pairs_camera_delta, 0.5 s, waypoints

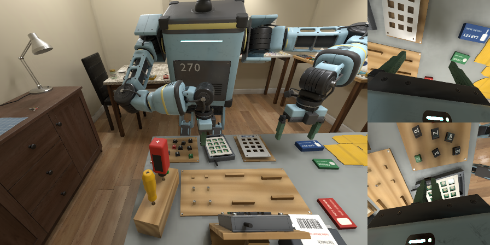R 80 77 697, 4 85 53, -3 -52 85, 13. L 410 50 617, 2 85 53, 100 -2 -1, 110. Base. Camera 510, -3 -85 -53

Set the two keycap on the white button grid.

R: position x=-121 y=+3 z=+5 rotation rx=+0.0 ry=+5.6 rz=+3.2 grip=+13 | L: position x=+0 y=+0 z=+0 | base forward=+0 left=+0 turn_left=+0.0
